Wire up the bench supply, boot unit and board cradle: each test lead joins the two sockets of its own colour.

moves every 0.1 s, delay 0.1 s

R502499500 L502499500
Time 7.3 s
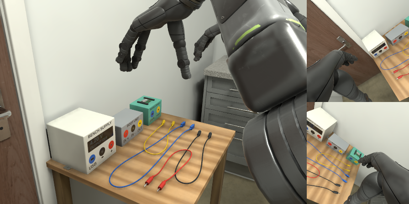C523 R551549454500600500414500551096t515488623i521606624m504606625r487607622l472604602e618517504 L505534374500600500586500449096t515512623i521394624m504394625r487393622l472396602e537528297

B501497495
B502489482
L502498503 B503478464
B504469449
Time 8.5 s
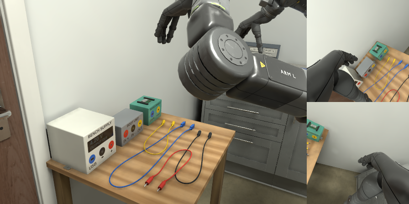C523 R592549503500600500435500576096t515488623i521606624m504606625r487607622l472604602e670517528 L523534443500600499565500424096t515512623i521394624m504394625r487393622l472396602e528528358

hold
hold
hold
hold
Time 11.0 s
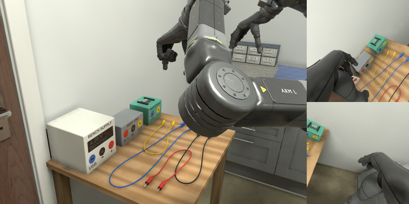C523 R590549502500600500434500575096t515488623i521606624m504606625r487607622l472604602e670517528 L519555437500600500563500423044t515493620i515411625m506456575r490460567l478461560e529541347

L496546488501534498500t501489490i501510488
L496537491501539498500t501489496i502510495
L496533492501541498500t501489499i501510499
L496531493501542498500i501506500
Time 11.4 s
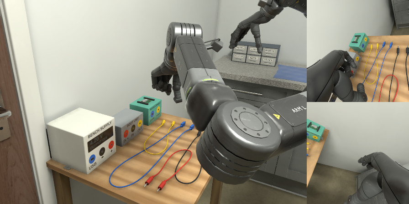C523 R590549502500600500434500575096t515488623i521606624m504606625r487607622l472604602e670517528 L517574432503600500532499405026t517481607i516424608m506456575r490460567l478461560e534551336

L497529494500541498500t500493497i501509496m500500498r500499498l501500499
L497528494500541498500t499505500i500503500m500500499r499500500l501500500
L497528492499542498500t500502500i500503500e486495522
L495525490499542498500t501501502m500500501r500500501e484493525
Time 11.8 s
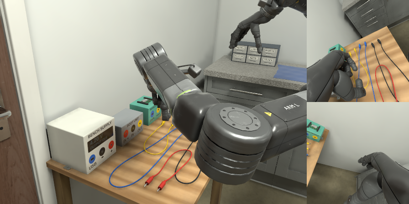C523 R590549502500600500434500575096t515488623i521606624m504606625r487607622l472604602e670517528 L515589428506600497466500406011t517471605i518435606m506456573r490460565l479461559e532552339

L494523487499542498500t501498501
L493520484498542499500t500497500i500502500
L492517481498541499500t500488495i502512495m500500498r500500498l500500498
L490514477498541500500t500498499i500501500m500500501r500500499l500501500
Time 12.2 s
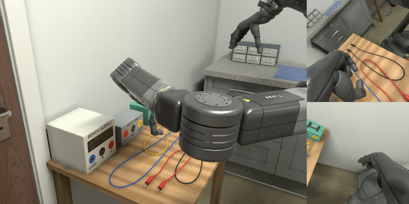C523 R590549502500600500434500576096t515488623i521606624m504606625r487607622l472604602e670518528 L512599423506599492419500441012t518473607i518435607m506456574r490460566l479461560e526550350

L489511474498542500500i500498501m500500501l500500501e492498522
L488510472498542500500t500505502r500500501l500500501e495497516
L487511470498542501500
L488517472499539501500
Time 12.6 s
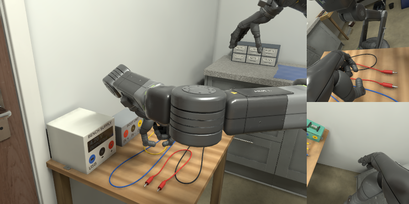C523 R590549502500600500434500575096t515488623i521606624m504606625r487607622l472604602e670517528 L507605412501599487400501497008t518470606i518436607m506456575r490460566l479461560e523550359

L489524476499536501500
L493528484499526501500
L498526493500514501500
L501516498500506501500
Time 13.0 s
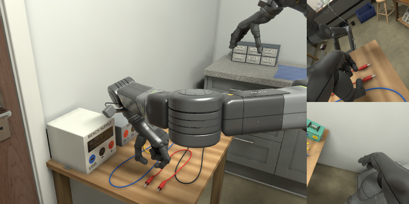C523 R590549502500600500434500575096t515488623i521606624m504606625r487607622l472604602e670517528 L502615403494599487411500545010t518471606i518436608m506456575r490460566l479461560e522553360

L501505500
hold
hold
hold
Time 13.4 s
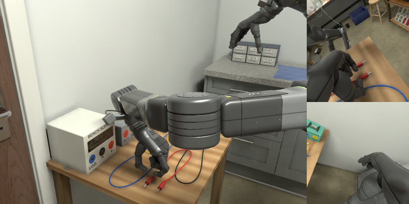C523 R590549502500600500434500575096t515488623i521606624m504606625r487607622l472604602e670517528 L502619402493599488413500549010t518471606i518436608m506456575r490460566l479461560e522554361

hold
L502498500
L502497500
L502497500
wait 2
L500506501
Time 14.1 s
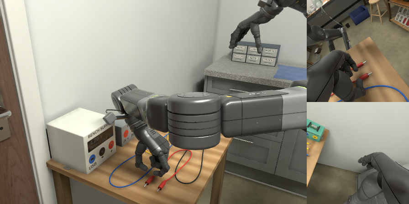C523 R590549502500600500434500575096t515488623i521606624m504606625r487607622l472604602e670517528 L502619402493599488413500549010t518471606i518436608m506456575r490460566l479461560e522554360

L499513501500500499500
L500515500
L501512500t500498500i500503500e499501504
L501508500t500495500i500505500
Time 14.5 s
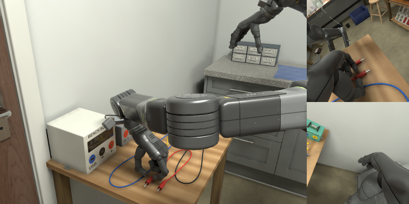C523 R590549502500600500434500575096t515488623i521606624m504606625r487607622l472604602e670517528 L501623403494599488413501549010t518471606i518436608m506456575r490460566l479461560e522555362

L501504500
Li500505500
Lt500498500i501505500
Lt500498500i501505500
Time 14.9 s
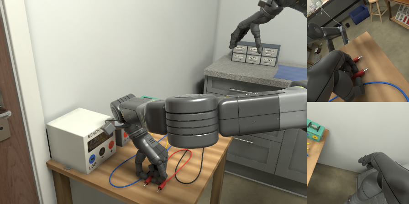C523 R590549502500600500434500575096t515488623i521606624m504606625r487607622l472604602e670517528 L501626403494599488413501549003t518467606i518440608m506457574r490460566l479461560e522555363

Lt500499499i501503498
Lt501489494i502511493m500500497r500500498l500500498
Lt502481489i503518488r500500497l501500497
Lt503479488i504519488m500500497
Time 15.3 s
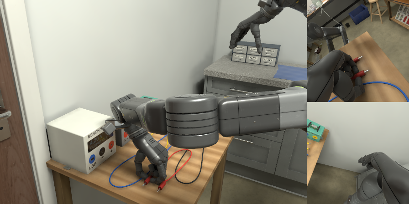C523 R590549502500600500434500575096t515488623i521606624m504606625r487607622l472604602e670517528 L501626403494599488413501549001t518466606i519444607m506456574r490460566l479461559e522555363

L502497500m500500497r500500497l501499497
L502491500i504519487m500500497r500500497
L501483500501498500500t503480488m500500497l500500498
L500480501501488500500m500500497r500500497l500500498
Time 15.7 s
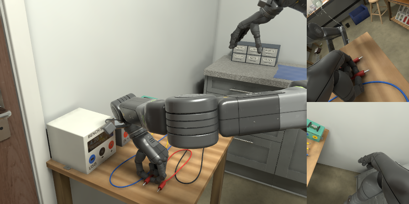C523 R590549502500600500434500575096t515488623i521606624m504606625r487607622l472604602e670517528 L502625403494599488413501549000t518465605i519445607m506456570r490460562l479460556e522555362

L500480501500477500500
L500484501499469500500m500500497r500500497l500499498
L500487501500466500500
L500489501500464501500m500500497r499499498l500499498e504497486
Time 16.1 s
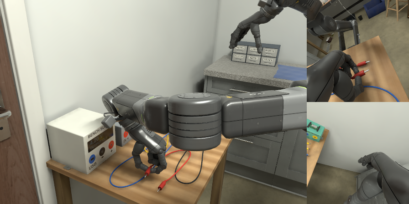C523 R590549502500600500434500575096t515488623i521606624m504606625r487607622l472604602e670517528 L501618403497599487403500524000t518464606i519445608m506456567r491460559l479460554e523554359

L500489502500464502500
L499490503499464502500
L500491503499465502500m500499499r500499499l500499499
L499492504499464502500
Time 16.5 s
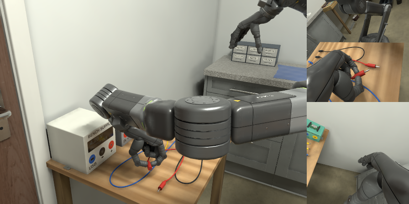C523 R590549502500600500434500575096t515488623i521606624m504606625r487607622l472604602e670517528 L501614404502599486404498472000t518464606i519445608m506456564r490459557l478459552e525553352

L499492505499464503500
L499493506499465502500m500499499r500498499
L499495506498465502500
L499496506498464502500
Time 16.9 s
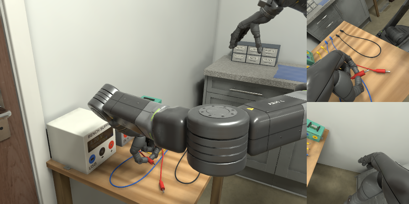C523 R590549502500600500434500575096t515488623i521606624m504606625r487607622l472604602e670517528 L500611406507599487431495428000t518464606i519445608m506455563r490458556l478458551e530554343

L499496506498464501500
L499497506498465501500
L498497506497465501500
L498497506497464500500
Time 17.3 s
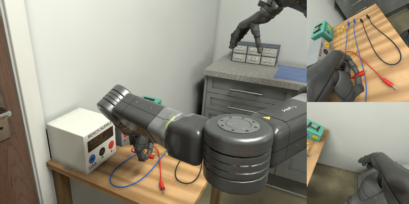C523 R590549502500600500434500575096t515488623i521606624m504606625r487607622l472604602e670518528 L499610409511599488475491404000t518464606i519445608m506455562r490457556l478458551e535555335

L498497506498464500500
L499498506498465500500
L499498506497465499500
L499498506497464498500
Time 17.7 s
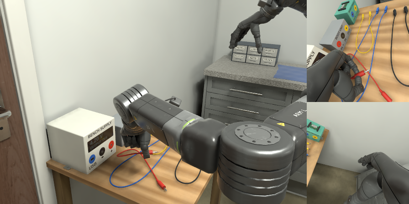C523 R590549502500600500434500575096t515488623i521606624m504606625r487607622l472604602e670518528 L498610411517598491526487404000t518464606i519445608m506455562r490457556l478458551e539555329

L498498506498464498500e502502497
L498498505498463499500e500502500
L498498505498464498500e497501503
L499498506498464498500
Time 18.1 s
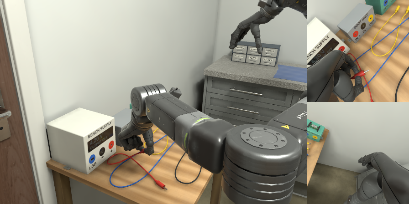C523 R590549502500600500434500575096t515488623i521606624m504606625r487607622l472604602e670518528 L497609414522597498569483430000t518464606i519445608m506455562r490457556l478458551e540556328

L499499506499464498500
L499498506499464498500
L499498506499463497500
L499499506500464497500e487496517
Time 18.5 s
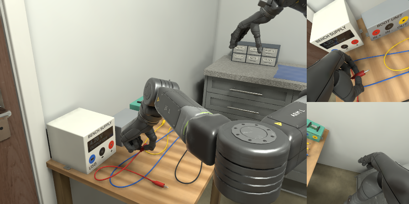C523 R590549502500600500434500575096t515488623i521606624m504606625r487607622l472604602e670518528 L496609416524597508594479474000t518464606i519445608m506455562r490457556l478458551e537555332

L499500506500464497500e486495519
L499499505500464497500e485495521
L499499506500464497500e485495522
L499499506501464498500
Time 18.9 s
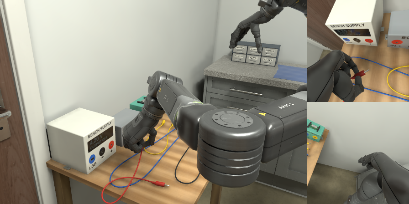C523 R590549502500600500434500575096t515488623i521606624m504606625r487607622l472604602e670517528 L495609419521596520594475524000t518464606i519445608m506455562r490457556l478458551e532554339

L499499507501464498500
L499500506501464498500
L499500507502464498500
L499501507502464498500
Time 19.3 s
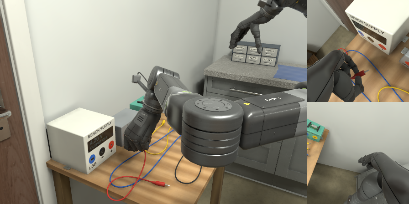C523 R590549502500600500434500575096t515488623i521606624m504606625r487607622l472604602e670517528 L494609422511595530569471566000t518464606i519445608m506455562r490457556l478458551e527552349

L498502508502464499500e491497523
L497503508502465499500e492496523
L497504508502466499500
L497506506502473500500
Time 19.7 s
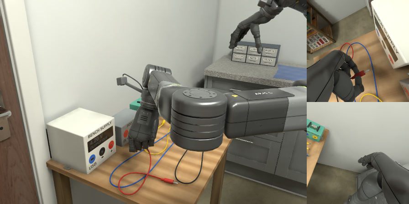C523 R590549502500600500434500575096t515488623i521606624m504606625r487607622l472604602e670517528 L492611425498594534532468589000t518464606i519445608m506455562r490457556l478458551e523551358

L496507506502481501500e496513513
L495506504501487500500e498523508
L497504501501493500500e499519504
hold
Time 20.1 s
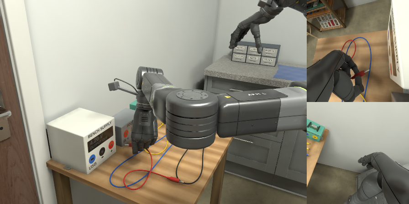C523 R590549502500600500434500575096t515488623i521606624m504606625r487607622l472604602e670517528 L490614428486593533497466594000t518464606i519445608m506455562r490457556l478458551e521556364

hold
hold
hold
hold
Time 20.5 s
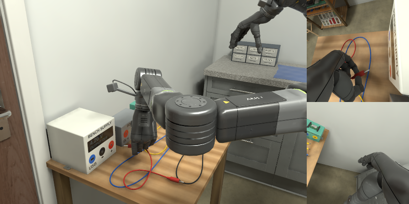C523 R590549502500600500434500575096t515488623i521606624m504606625r487607622l472604602e670518528 L489614428485593534496465594000t518464606i519445608m506455562r490457556l478458551e521558364

hold
L496501499500508500500
L490502497500516499500
L488503496499520499500
L489502498499520499500
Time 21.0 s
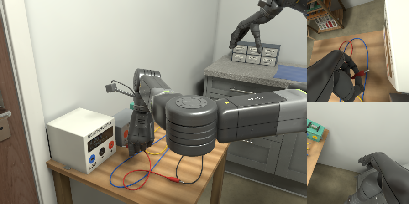C523 R590549502500600500434500575096t515488623i521606624m504606625r487607622l472604602e670518528 L487615428489593535506465594000t518464606i519445608m506455562r490457556l478458551e522558363

L490502500500519500500
L490501501500519500500
L489500503500517500500
L488499504500513500500
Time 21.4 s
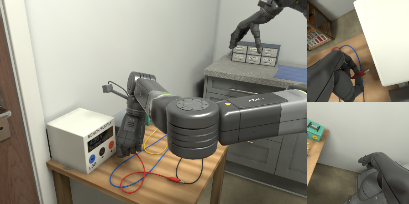C523 R590549502500600500434500575096t515488623i521606624m504606625r487607622l472604602e670518528 L483617427501593536532466589000t518464606i519445608m506455562r490457556l478458551e522558361

L492498504500507500500
L498498502
hold
hold
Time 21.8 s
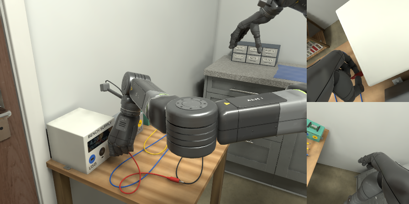C523 R590549502500600500434500575096t515488623i521606624m504606625r487607622l472604602e670518528 L479617429505593535542466584000t518464606i519445608m506455562r490457556l478458551e522558363

hold
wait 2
L500499500
L498498501
L497498502
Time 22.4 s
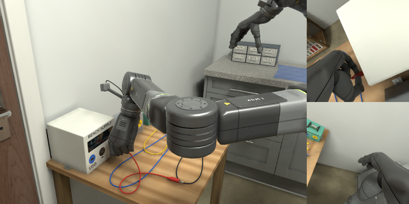C523 R590549502500600500434500575096t515488623i521606624m504606625r487607622l472604602e670518528 L479617429505593535542466584000t518464606i519445608m506455562r490457556l478458551e522558362

L497498502
L498499502
L498498502
L497498502
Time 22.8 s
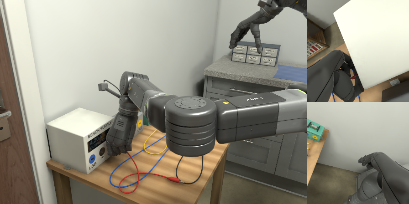C523 R590549502500600500434500575096t515488623i521606624m504606625r487607622l472604602e670518528 L477617430505593535542466584000t518464605i519445608m506455562r490457556l478458551e521559364

L497498502
L497499502
hold
hold
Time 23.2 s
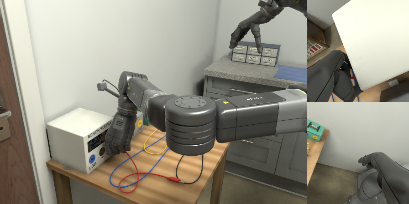C523 R590549502500600500434500575096t515488623i521606624m504606625r487607622l472604602e670518528 L477617430505593535542466584000t517464605i519445608m506455562r490457556l478458551e521559365

hold
L501498501
Lt504477485i505522483
L499498502t505474481i506525479
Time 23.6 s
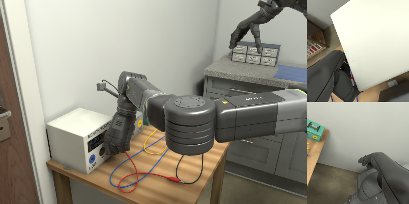C523 R590549502500600500434500575096t515488623i521606624m504606625r487607622l472604602e670518528 L476617430505593535542466584000t517464605i519445608m506455562r490457556l478458551e521559365

L497498503t505473481
L496498504i506525478
L495498505
L494498507
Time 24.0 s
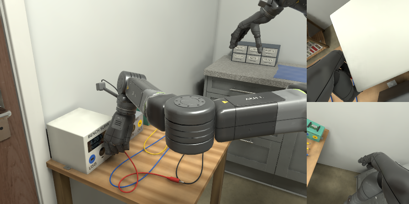C523 R591549502500600500434500575096t515488623i521606624m504606625r487607622l472604602e670518528 L476617430505593535542466584000t516463605i519444608m506455562r490457556l478458551e521559366

L493497508
L492497508
L492497508
L492498507
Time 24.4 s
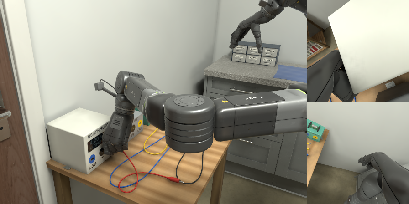C523 R591549502500600500434500575096t515488623i521606624m504606625r487607622l472604602e670518528 L475617431505594535541466585000t513462605i519444608m506455562r490457556l478458551e521559368

L493498506t507480487i505521485
L496498504t503493497i501508496
L499498502t501501500i500500501
L502498501t501502500i500499500
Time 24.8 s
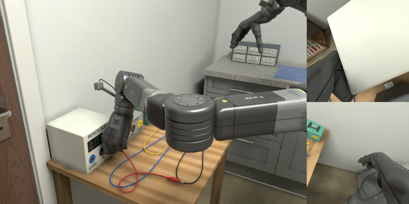C523 R591549502500600500434500575096t515488623i521606624m504606625r487607622l472604602e670518528 L474617431505593535541466584000t511462605i518444608m506455562r490457556l478458551e520559368

L504499500t501502500i500499499
L504499500t501502500i500499499
Lt502505502i500496499m500501502r500501501l500501501
Lt504506502i500495499m500501505r500501502l500500503
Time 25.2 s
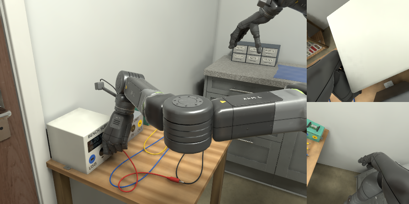C523 R590549502501600500435500576096t515488623i521606624m504606625r487607622l472604602e670518528 L474617432505593536542466584002t512465605i518441608m506455562r490457556l478458551e521559367

Lt504503501m500501506r500502506l501502505
Lt503500500i499499500m500500506r500501504l500501503
Lt502499500m500500506r500503504l501502505
Li500501500m500500505r500501505
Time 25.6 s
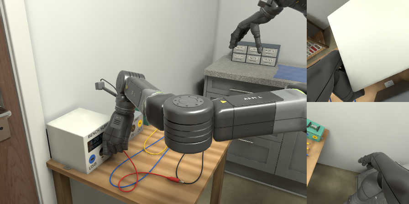C523 R590549502500600500434500575096t515488623i521606624m504606625r487607622l472604602e670518528 L475617432505593535542466584008t516469606i518436608m506456568r490459560l478460555e521559367

L501499499m500501504l501501504
Lm500500502
L502498499
Lm500500501r500500501
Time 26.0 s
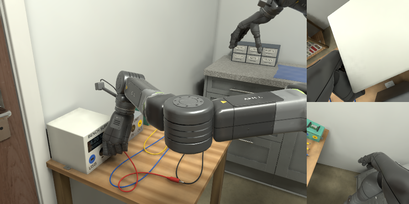C523 R590549502500600500434500575096t515488623i521606624m504606625r487607622l472604602e670518528 L475617431505593535542466584007t517469607i518437608m506457574r490460565l479461559e521559367

hold
L502499499i500499500
L505499498500501501500
L508500497501502501500
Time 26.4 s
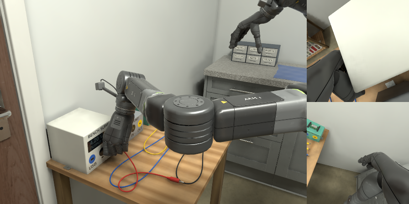C523 R590549502500600500434500575096t515488623i521606624m504606625r487607622l472604602e670518528 L475617431505593535542466584007t517469606i518437608m506457574r490460566l479461560e521559366

L509500497501502501500
L508499496501502501500e502496492
L508499496500502501500
L507499497500502501500
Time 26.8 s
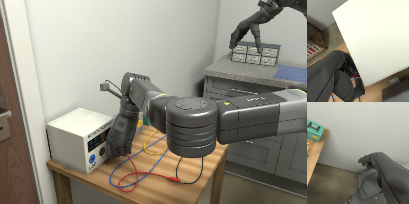C523 R590549502500600500434500575096t515488623i521606624m504606625r487607622l472604602e670517528 L478617429505593536545466582008t517469606i518436608m506457574r490460566l479461560e522559363

hold
hold
hold
Lt500495500i500505500
hold
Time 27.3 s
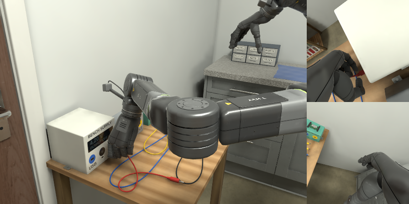C523 R590549502500600500434500575096t515488623i521606624m504606625r487607622l472604602e670517528 L479617429505593536546466582008t517469606i518436608m506457574r490460566l479461560e522558361

Li500505500
Li501505500
Li501505500
Lt500499500i500505500
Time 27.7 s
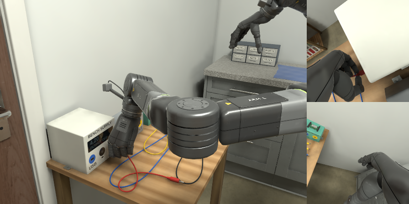C523 R590549502500600500434500575096t515488623i521606624m504606625r487607622l472604602e670517528 L479617429505593536546466582000t517464607i519442608m506457574r490460566l479461560e522558361

Lt500498500i500505500
Lt501502500i500501500
Lt501498498i501504498m500500499r500500499l500500499
Lt501493496i502508495m500500497r500500497l500500497
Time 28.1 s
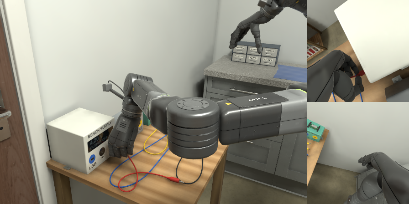C523 R590549502500600500434500575096t515488623i521606624m504606625r487607622l472604602e670517528 L479617429505593536546466582000t517464607i519445609m506457574r490460566l479461560e522558361

Lt501489495i502510494l501500497
Lm500500497r500500497
Lm500500497r500500497l501499497
Lm500500497
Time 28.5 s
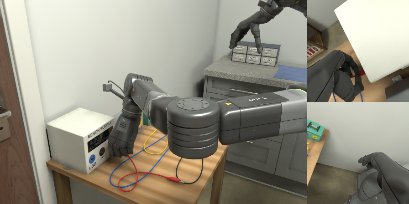C523 R590549502500600500434500575096t515488623i521606624m504606625r487607622l472604602e670517528 L479617429505593536546466582000t518462606i520447608m506457571r490460563l479461557e522558361

Lm500500497r500500497
L500498500m500500497r500500497l500500498
L500497500
L499497501m500500497r500499498l500500498
